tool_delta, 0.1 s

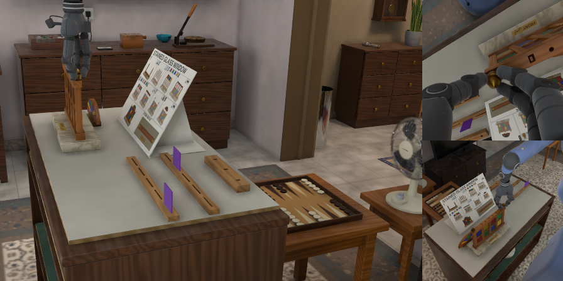R -397 347 1548, -1 100 0, 16 0 99, 14, tips 0 -20 177, 15 15 177, -15 17 178. Base. Camera 610, 1 34 94, 100 -4 0

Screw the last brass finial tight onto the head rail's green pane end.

R501502500499500547486t500500500i500500499m500500499 B500500500
